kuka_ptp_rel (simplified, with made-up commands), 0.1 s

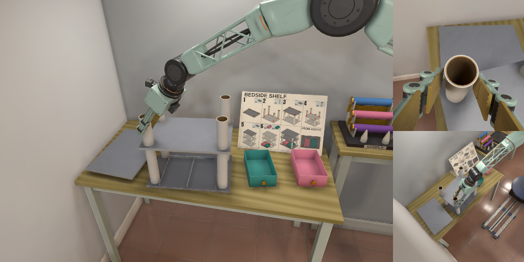R joints 18 63 58 0 23 0, 1197 -374 306, 56 -18 -81, -31 -95 0, 56. Torso joints 218. Base. Camera 755 493 876, 22 -82 -54, -97 -23 -5

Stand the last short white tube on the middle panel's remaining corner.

PTP_REL {A1 0.00, A2 -0.55, A3 0.83, A4 0.00, A5 -0.29, A6 0.00}
GRIP(63.9)
